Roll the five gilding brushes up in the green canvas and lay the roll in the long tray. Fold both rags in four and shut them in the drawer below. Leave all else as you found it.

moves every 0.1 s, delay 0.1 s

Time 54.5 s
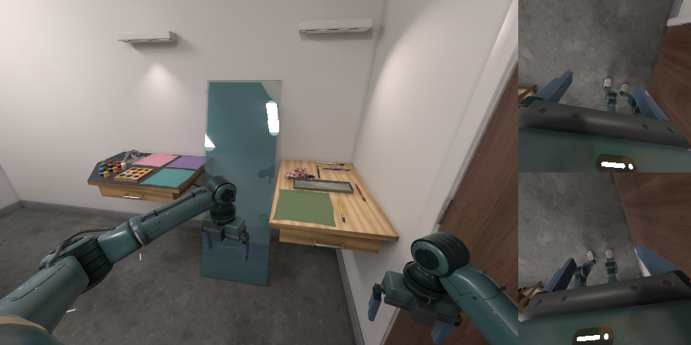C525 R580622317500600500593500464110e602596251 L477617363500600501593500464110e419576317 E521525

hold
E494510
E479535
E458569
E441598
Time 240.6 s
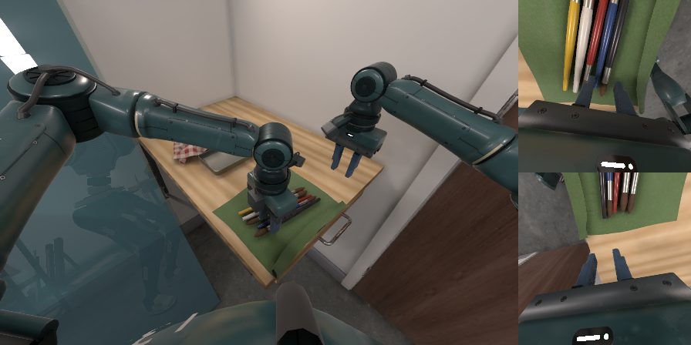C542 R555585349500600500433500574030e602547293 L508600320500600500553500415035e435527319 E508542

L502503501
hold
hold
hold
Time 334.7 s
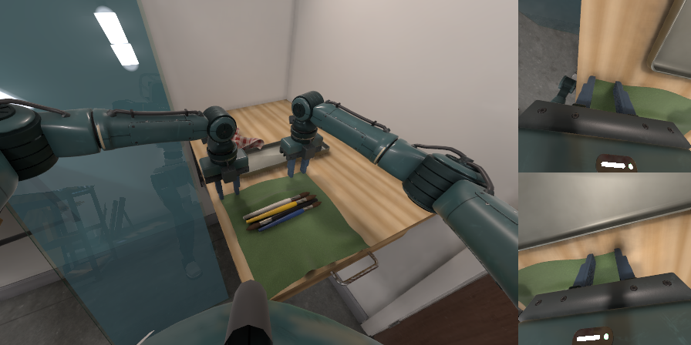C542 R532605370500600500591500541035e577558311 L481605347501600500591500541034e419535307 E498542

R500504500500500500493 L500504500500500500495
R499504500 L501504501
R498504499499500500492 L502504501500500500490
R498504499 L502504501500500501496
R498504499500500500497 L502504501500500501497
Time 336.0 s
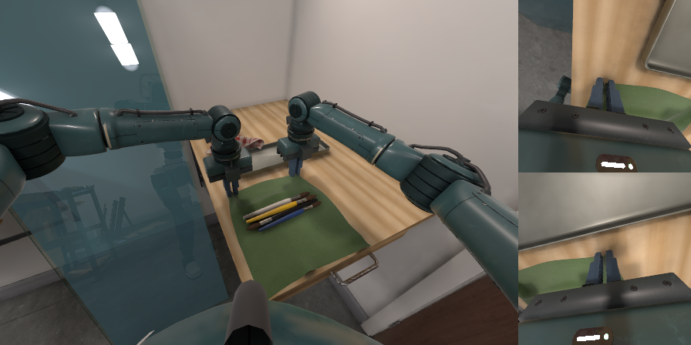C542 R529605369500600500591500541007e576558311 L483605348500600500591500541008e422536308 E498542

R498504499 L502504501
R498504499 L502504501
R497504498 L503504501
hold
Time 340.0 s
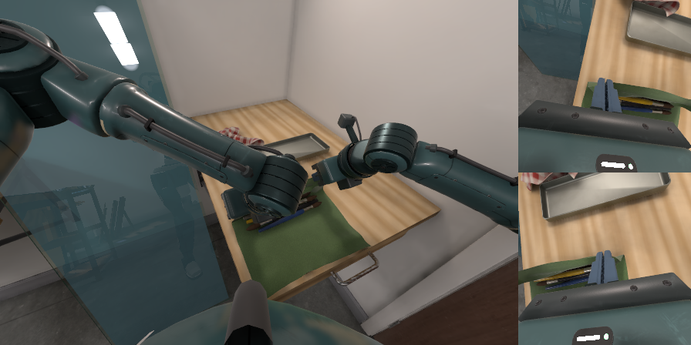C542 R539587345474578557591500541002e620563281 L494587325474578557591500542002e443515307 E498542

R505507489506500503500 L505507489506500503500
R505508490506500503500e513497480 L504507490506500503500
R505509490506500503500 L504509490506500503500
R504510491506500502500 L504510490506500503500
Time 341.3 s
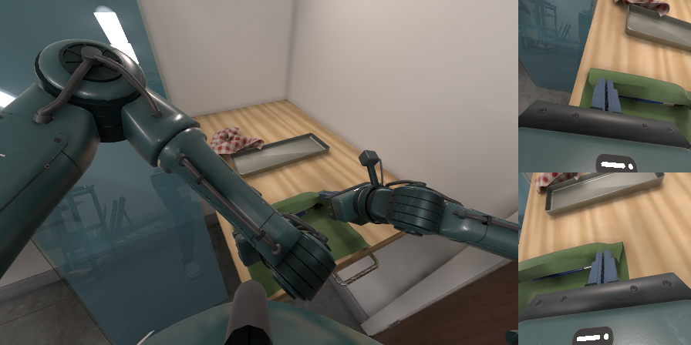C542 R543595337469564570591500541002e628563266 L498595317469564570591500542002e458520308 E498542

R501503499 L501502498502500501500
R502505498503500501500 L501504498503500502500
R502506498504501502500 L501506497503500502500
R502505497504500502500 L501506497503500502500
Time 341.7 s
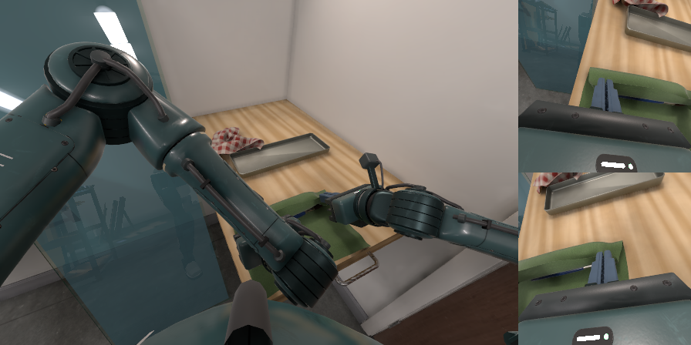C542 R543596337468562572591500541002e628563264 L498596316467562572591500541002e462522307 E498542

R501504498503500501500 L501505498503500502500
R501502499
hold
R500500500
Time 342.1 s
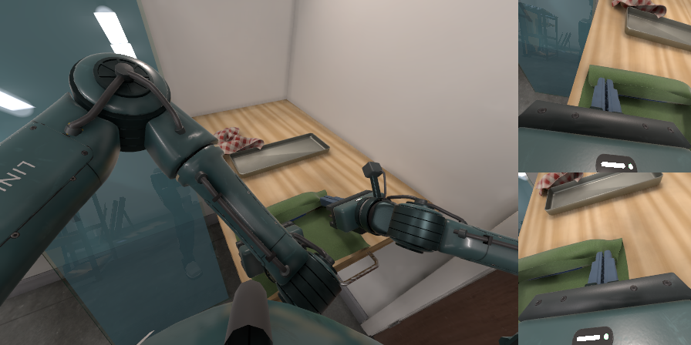C542 R544598336467559574591500541002e629564262 L499598315466558574591501541002e464523307 E498542

hold
R500500500500500500516 L500500499500500500516
hold
hold
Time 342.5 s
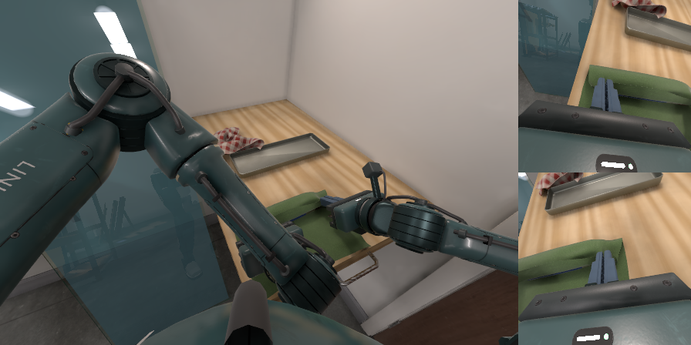C542 R544598336467559574591500541008e629564262 L498597315466558574591500541009e464523307 E498542

hold
hold
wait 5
R502500497498500499500 L501500498498500499500
R503500494495500498504 L502499494495501498503
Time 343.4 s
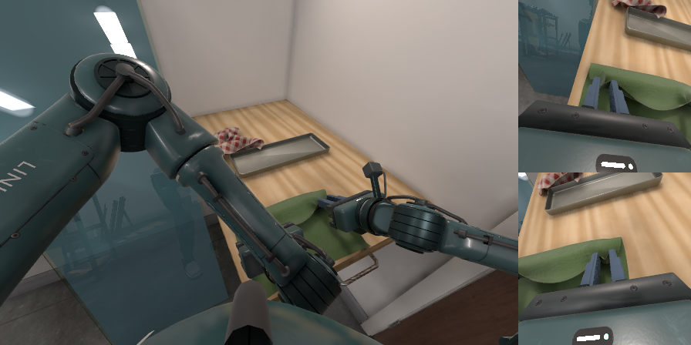C542 R544598336467559574591500541018e629564262 L499598315466559574591501541018e464523307 E498542

R504498491492499497500 L503499491493501496500
R505497489491499496500 L504498490491500495503
R506497489490500495500 L505497489490500495500
R505497489489500495504 L505496489489500495503
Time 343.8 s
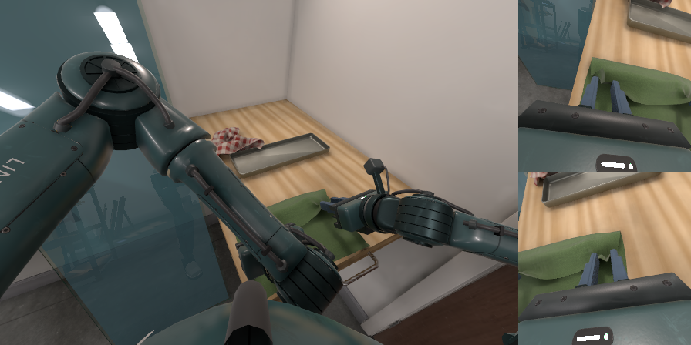C542 R546597332470568566591500541022e630560263 L500597311470568567591500541024e459523308 E498542

R504496489489500496500 L504496489489500496500e488496501
R504495490489500495503 L505496490489500496500
R505494490490500495500 L505495490490500495500
R505494490490500495500 L504495490490500495503
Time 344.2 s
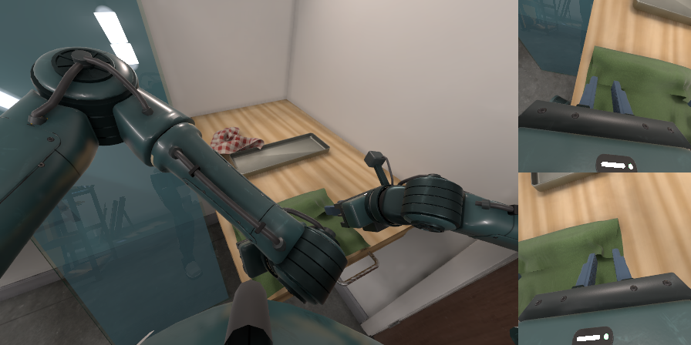C542 R548595327475580555591500541029e629558267 L502595307475580555591500541027e454522309 E498542

R504496492492500496500 L503496492491500496500
R502497494494500497500 L503497494493499497500
R501499497496500499500 L502498497
hold
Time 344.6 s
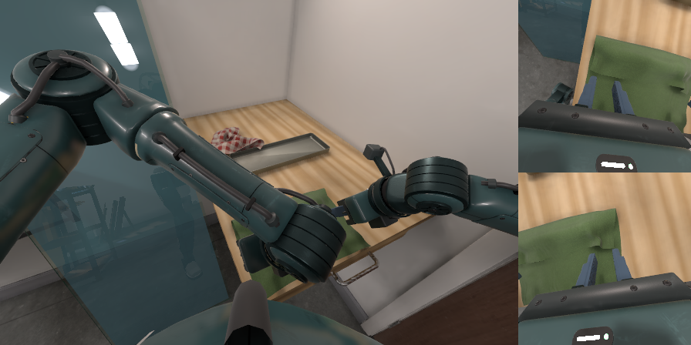C542 R549593324479586546591500541029e628557269 L503593304480587546591500541030e450522309 E498542

hold
hold
R501501498498500499500 L500501498497500499500
R503502496495500497503 L501502495494500498500
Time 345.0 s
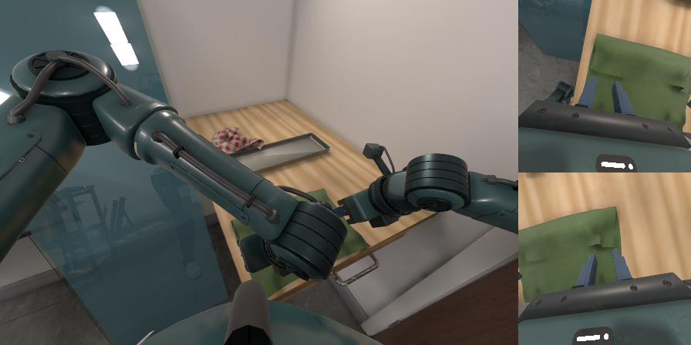C542 R549593324479587544591500541029e628557269 L504593304480587544591500541030e450523309 E498542

R504502494491500495500 L502503492491500496500
R504503492488500495500 L502503491489501495503
R505503491487500494500 L502503490487500494500
R505504490487500494500 L502504489486500494500
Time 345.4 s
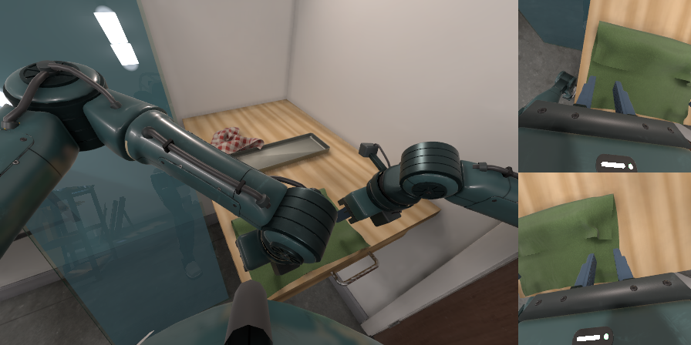C542 R551595321486594530591500541032e626558274 L504594300486594530591500541033e444526310 E498542

R506503491487500494500 L503504489487500494500
R506503490487500494500 L503503489487500494500
R505502491487500494503 L503502489487500494500
R505503491487500494500 L502503489487500495503
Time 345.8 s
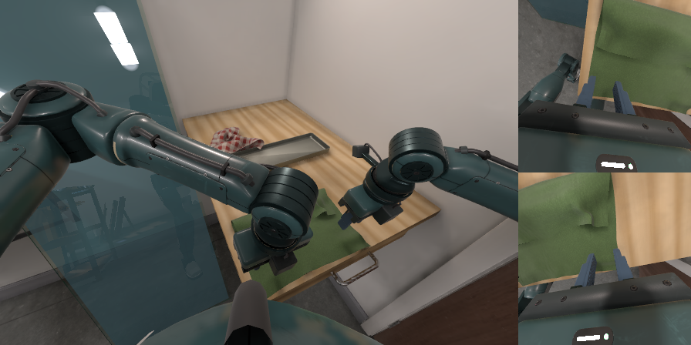C542 R553596317494599512591500541035e622559279 L506596295495599512591500541033e437532310 E498542

R504502492490500495500 L502502491489500496500
R503501494493500496500 L502501494492500497500
R502501497496500498500 L501501497496500498500
hold
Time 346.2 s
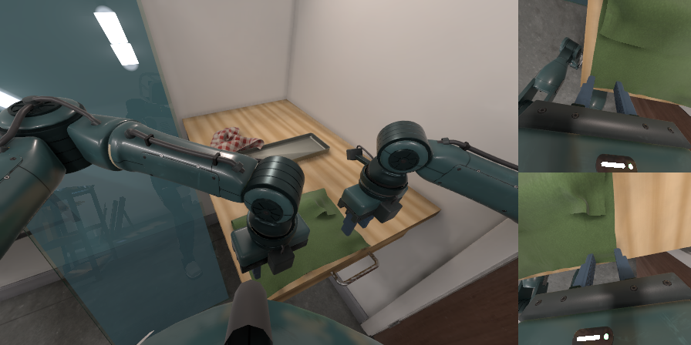C542 R555596314500600501591500541035e620559282 L506596292500600500591500541036e434535310 E498542

hold
hold
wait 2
R495500502500500500496e497498505
R489499504500500500490e492499511
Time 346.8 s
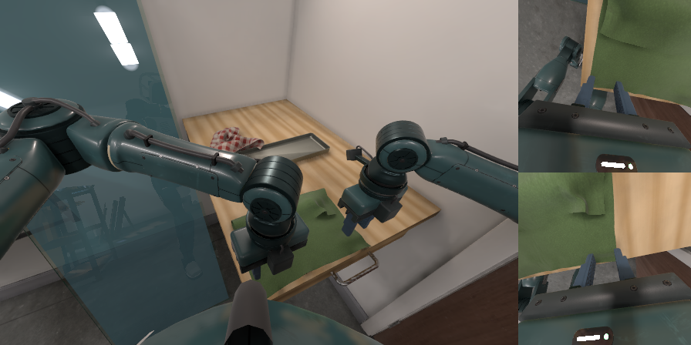C542 R554597315500600501591500541035e620559283 L506597292500600500591500541036e434535310 E498542

R482499507e487498517
R478499509500500500492e484495521
R476499510e483491522
R476500510500500500493e482492521
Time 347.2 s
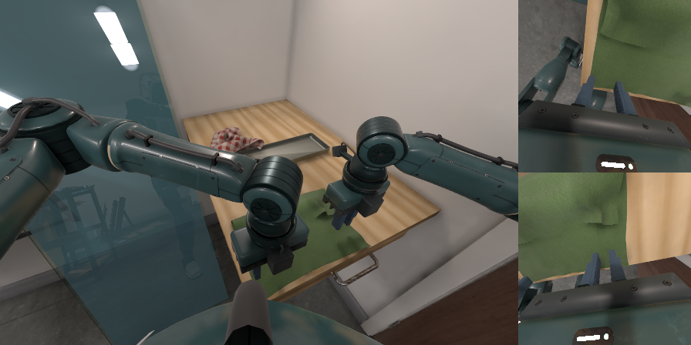C542 R546596318500600501591500541018e614557291 L506596292500600500591500541036e434535310 E498542

R475499510e480496520
R476499509500500500497e479501518
R476501509e478502517
R475503509500500500495e478502516
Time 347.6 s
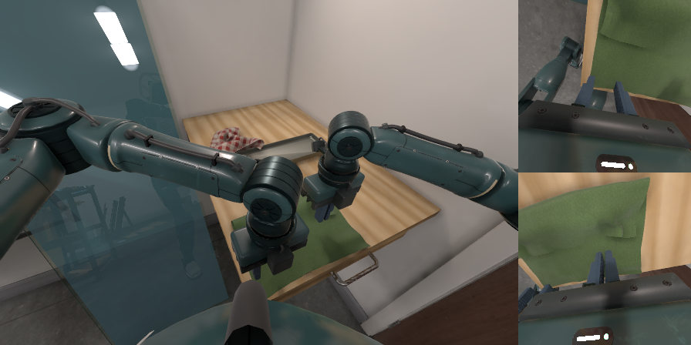C542 R536596322500600500591499541005e605556298 L506597292500600500591500541036e434535310 E498542

R475504510e480497515
R477504509e481492514
R486507505e489495508
R495510502
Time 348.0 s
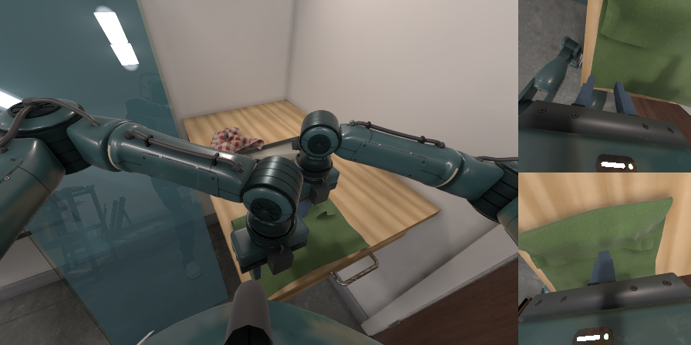C542 R527598325501600500591499541000e597555304 L506597292500600500591500541036e434535310 E498542

R500508500
hold
hold
hold
hold
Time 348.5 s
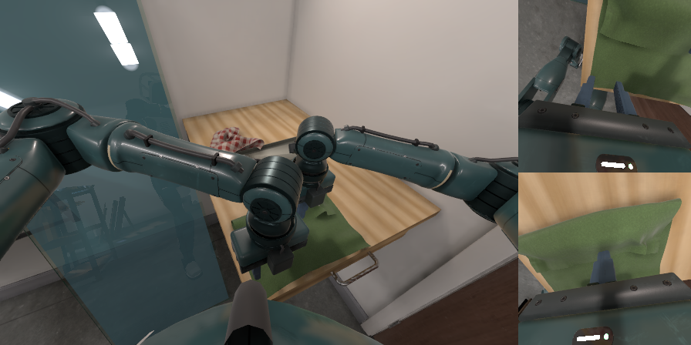C542 R526600325500600500591500541000e597556304 L506597292500600500591500541036e434535310 E498542

hold
R500501500
hold
R501502500
hold
R500501500
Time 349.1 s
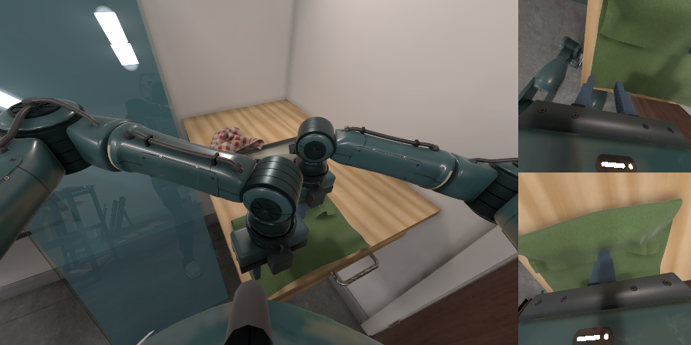C542 R527601325500600500591500541000e597556303 L506597292500600500591500541036e434535310 E498542

R500501500
hold
R500501500
R500501500
hold
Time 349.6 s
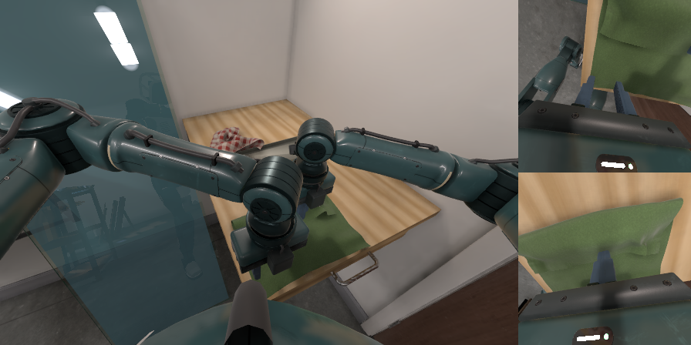C542 R527601325500600500591500541000e597556303 L506597292500600500591500541036e434535310 E498542

R500501500
R500502500
hold
hold
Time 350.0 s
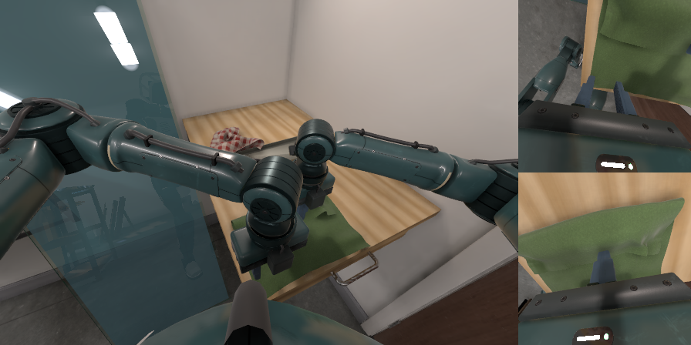C542 R527602325500600500591500541000e597556303 L506597292500600500591500541036e434535310 E498542

hold
R500501500
hold
hold
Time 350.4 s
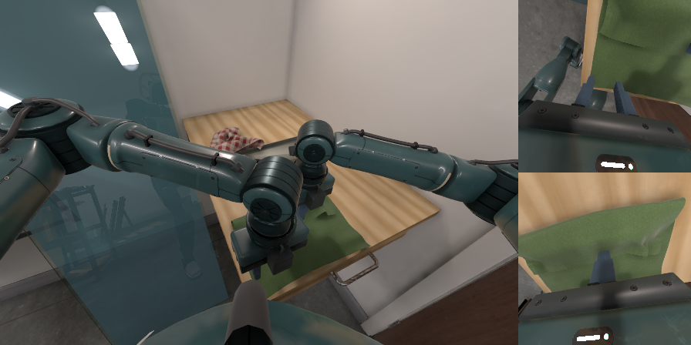C542 R527602325500600500591500541000e597556303 L506597292500600500591500541036e434535310 E498542

hold
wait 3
R500501501
R499501502
R499501502
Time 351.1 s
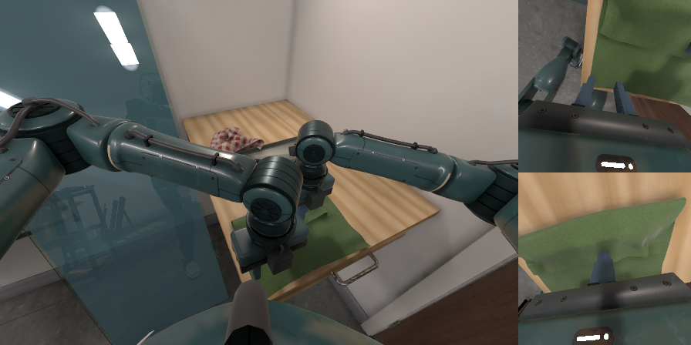C542 R527602326500600500591500541000e597557303 L506597292500600500591500541036e434535310 E498542

R498501503
R498501504
R498501505
R498501505
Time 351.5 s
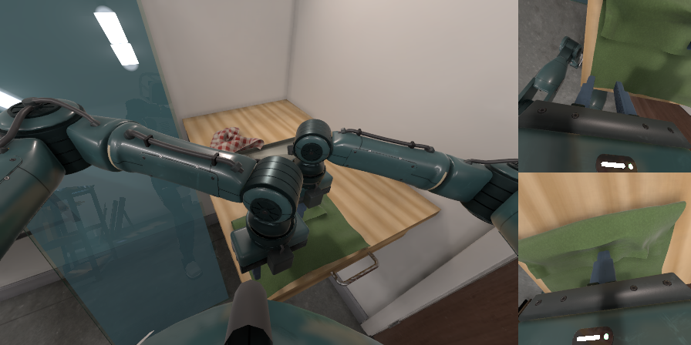C542 R526602327500600500591500541000e596556304 L506597293500600500591500541036e434535310 E498542

R498501505
R498501505
R498501505
R498501504
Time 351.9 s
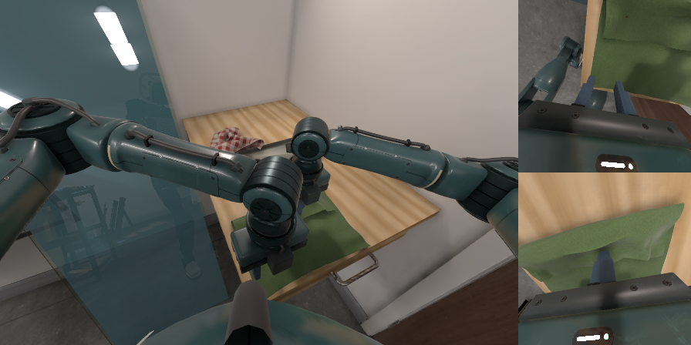C542 R525602329500600500591500541000e595556305 L506597292500600500591500541036e434535310 E498542

R498501503
hold
hold
R500502501
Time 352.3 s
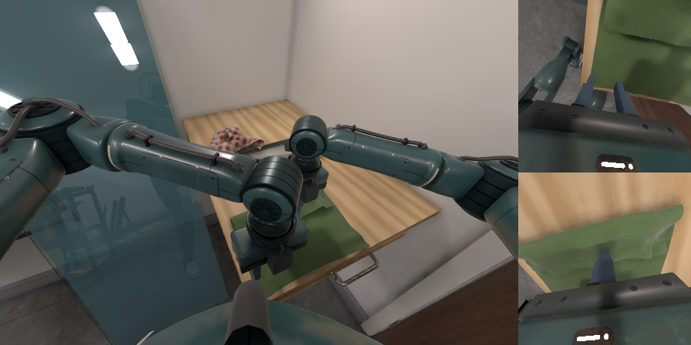C542 R525602330500600501591500541000e595556305 L506597292500600500591500541036e434535310 E498542

hold
hold
L500500500
hold
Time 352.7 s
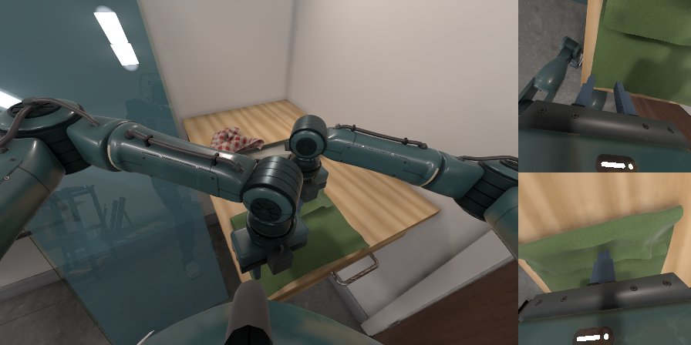C542 R525602330500600501591500541000e594556305 L506597292500600500591500541036e434535310 E498542

R500501499
R500499499
R500498499
R500497497
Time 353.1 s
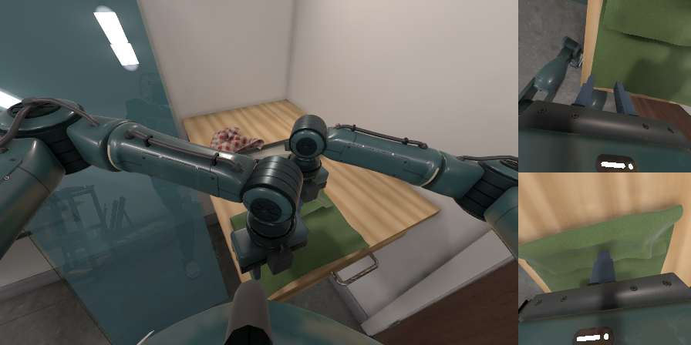C542 R525602330500600500591500541000e594556305 L506597292500600500591500541036e434535310 E498542

R499497495
R499498493
R499500493
R500503495
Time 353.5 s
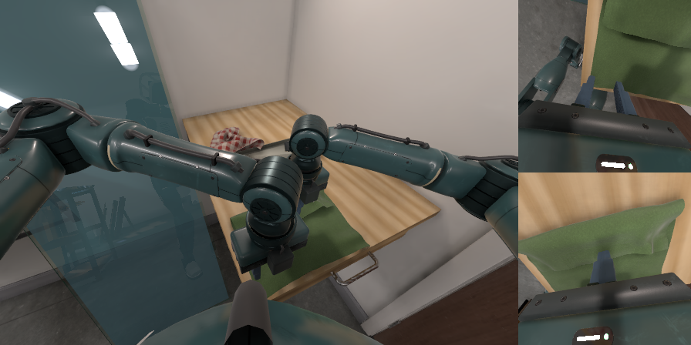C542 R524601327500600501591500541000e595556305 L506596292500600500591500541036e434535310 E498542

R500504498
R500503500
hold
hold
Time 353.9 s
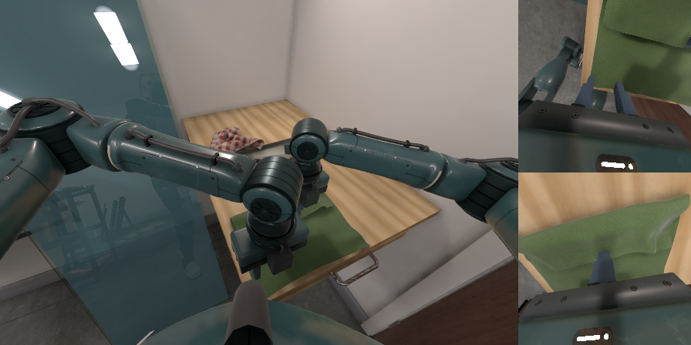C542 R524602327500600500591500541000e595557305 L506597292500600500591500541036e434535310 E498542

hold
hold
R500501500
hold
R500502500
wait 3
R500501500
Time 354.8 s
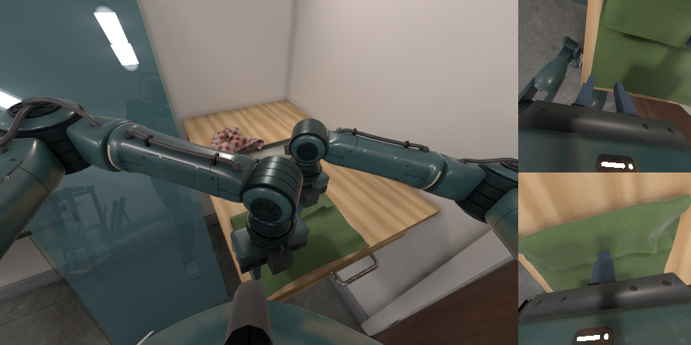C542 R524602327500600500591500541000e595557305 L506597292500600500591500541036e434535310 E498542

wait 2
R500501501
R499501502
R499501503
R498501504
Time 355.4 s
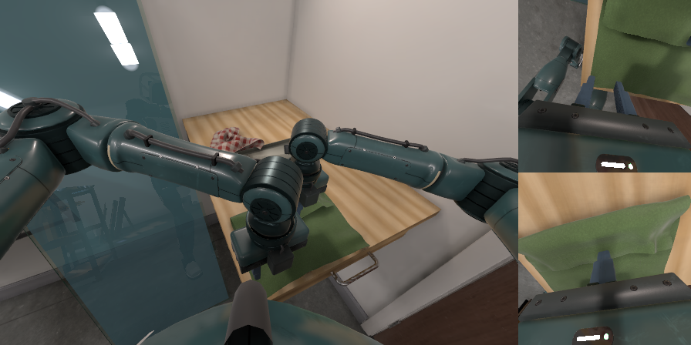C542 R524602328500600500591500541000e595557305 L506597292500600500591500541036e434535310 E498542

R498501504
R498501504
R498501505
R498501505
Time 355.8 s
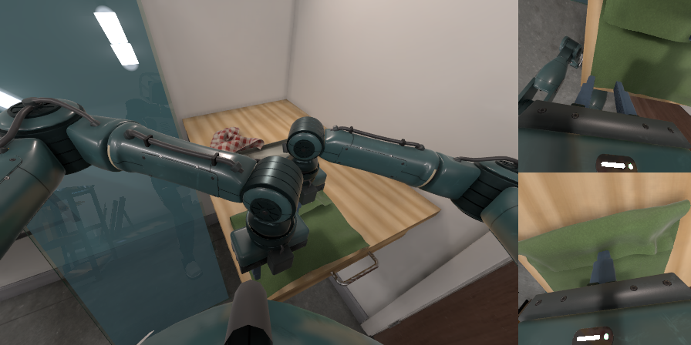C542 R523602329500600500591500541000e593557305 L506597292500600500591500541036e434535310 E498542

R499501504
R499500503
hold
hold
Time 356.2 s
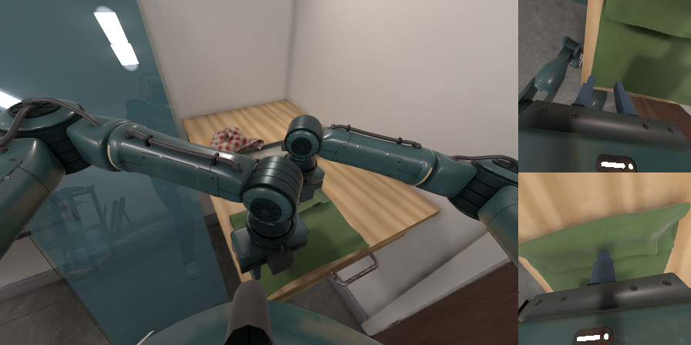C542 R523602331500600500591500541000e593557306 L506597292500600500591500541036e434535310 E498542

R500501500
hold
hold
R500496500 L500500499
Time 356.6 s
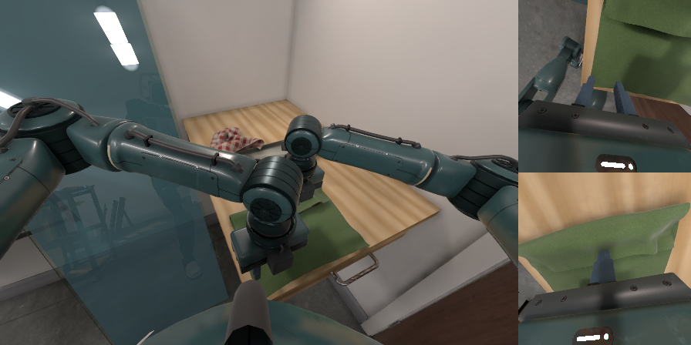C542 R523602331500600500591500541000e593557306 L506597292500600500591500541036e434535310 E498542

R501490499500500500510 L501501497
R509489494500500500509 L502502495
R520493489500500500515 L503503494
R527497485 L503503494
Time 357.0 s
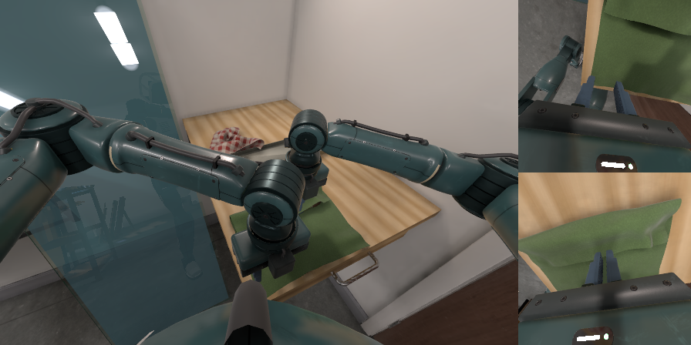C542 R525599329500600500591499541008e594555305 L507597291500600500591500541036e435536310 E498542

R529498484500500500514 L503503493
R529498484 L502503493
R529498485500500500505 L502503493
R528500484 L503503493
